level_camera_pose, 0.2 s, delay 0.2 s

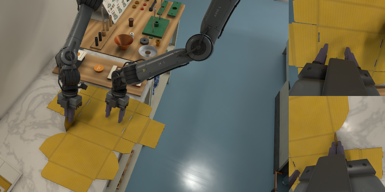R -284 1028 744, -9 93 -35, -93 5 38, 6. L -86 1047 775, -15 94 -31, -89 0 45, 56. Base. Camera 1078, 4 75 66, 100 -5 0
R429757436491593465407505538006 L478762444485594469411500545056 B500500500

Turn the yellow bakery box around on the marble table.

R429757436491593465408505538000 L478765444485594469411500545056
